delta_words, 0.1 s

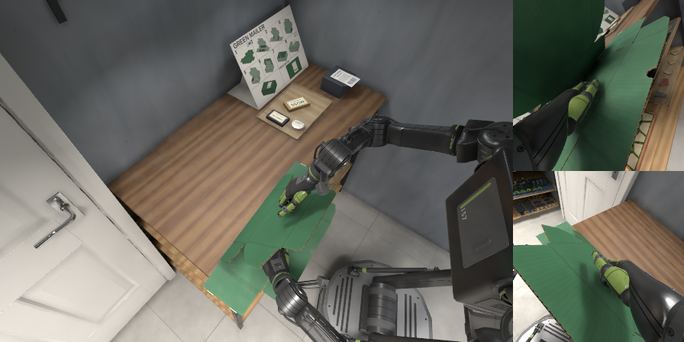R 137 768 391, 22 92 -33, -92 30 23, 0, tips 65 96 80, 23 68 98, 5 71 105, -13 65 98, -30 58 85. L 61 948 302, -9 97 24, 25 25 -93, 30, tips 56 -104 74, 27 -144 96, 5 -154 101, -18 -144 97, -40 -123 85. Base. Camera 1770, 0 82 58, 100 0 0

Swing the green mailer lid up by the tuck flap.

R right 5 up 47 near 6 tipaway 1 cw 1 tipleft 3 open 1t500500500i500499499m500499499l500501500 L right 1 down 14 near 6 tipnear 4 ccw 1 tipright 2 close 16t500500500i501502502m493522519r501501501 B500500500
